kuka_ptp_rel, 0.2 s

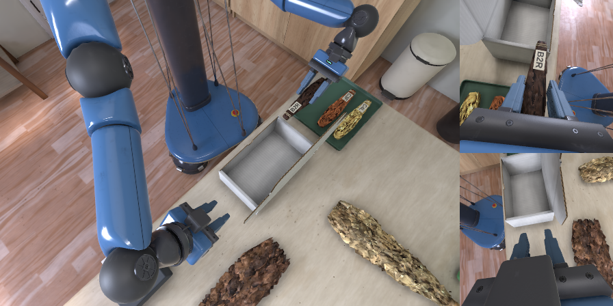R joints 18 44 45 37 -107 -114, 615 -255 912, -13 64 -75, 98 20 0, 30. L joints 15 0 98 42 -98 92, 452 164 841, 14 -65 -75, -98 -20 0, 40. Torso joints 702. Base. Camera 700 -264 1440, -33 19 -92, 54 84 -2

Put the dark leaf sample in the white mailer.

R: PTP_REL {A1 0.03, A2 -0.05, A3 0.11, A4 0.02, A5 -0.06, A6 0.00}
L: PTP_REL {A1 -7.02, A2 1.36, A3 -0.79, A4 -0.45, A5 4.27, A6 5.54}
L: GRIP(37.6)
